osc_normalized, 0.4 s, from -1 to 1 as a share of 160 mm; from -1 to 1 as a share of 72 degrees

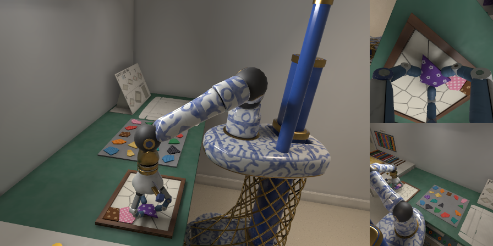R 459 354 29, -2 0 -100, 99 -13 -2, 43, tips 0 -30 133, 26 15 133, -24 14 132. Base. Camera 458 964 594, -13 -91 -40, -99 11 9

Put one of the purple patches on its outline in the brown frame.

[0.015, 0.154, -0.009, 0.003, 0.001, 0.088, 0.61, 0.000, 0.000, 0.000, 0.000, 0.000, 0.000, 0.000, 0.000, 0.000, 0.000, 0.000, 0.000]
